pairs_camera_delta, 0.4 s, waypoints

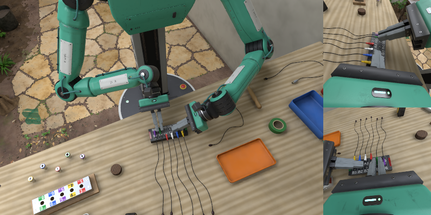R -9 78 913, 20 98 6, -98 21 -7, 6. L 54 81 926, -79 47 40, -21 -82 54, 0. Camera 865, -5 -53 -85

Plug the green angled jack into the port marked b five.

R: position x=+1 y=+5 z=+7 rotation rx=+0.3 ry=+0.0 rz=+0.0 grip=-6 | L: position x=+1 y=+7 z=+14 rotation rx=+1.1 ry=+1.5 rz=-0.9
